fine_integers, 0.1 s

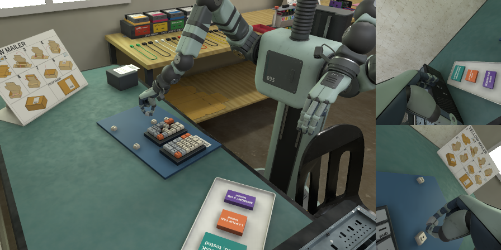R 483 -338 67, 0 -1 -100, 43 -90 1, 6, tips 12 26 105, 13 54 105, 6 37 58, -8 34 52. L 439 281 309, 0 0 -100, -100 0 0, 81, tips 13 10 103, 18 -89 104, 3 -89 105, -11 -90 102. Base. Camera 1069 532 686, -57 -62 -55, -74 67 2
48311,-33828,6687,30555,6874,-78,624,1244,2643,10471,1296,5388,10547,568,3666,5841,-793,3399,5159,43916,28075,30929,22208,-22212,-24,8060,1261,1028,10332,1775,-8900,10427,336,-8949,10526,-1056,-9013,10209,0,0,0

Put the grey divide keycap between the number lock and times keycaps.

49283,-29631,6959,28486,13090,-179,0,1273,3165,10378,1277,4928,10443,560,3654,5848,-792,3477,5085,43942,28103,30905,22211,-22216,-46,8060,1260,1028,10332,1776,-8900,10427,336,-8949,10526,-1057,-9013,10209,-11,-15,2
